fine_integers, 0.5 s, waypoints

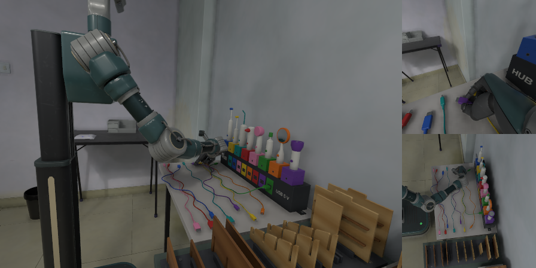R 500 130 19, -50 42 -76, 63 78 2, 4, tips 17 32 124, 16 58 126, 7 43 71, -10 40 63, -21 39 56. Base. Camera 153 -821 355, 35 92 -17, 94 -34 6
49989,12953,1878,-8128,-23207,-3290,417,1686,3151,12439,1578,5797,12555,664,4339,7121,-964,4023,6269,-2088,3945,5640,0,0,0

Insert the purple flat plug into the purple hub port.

50355,10788,8875,-11482,-21986,-4648,0,1619,3804,12284,1675,5157,12410,668,4352,6626,-961,4072,5905,-2081,4053,5336,-23,39,5
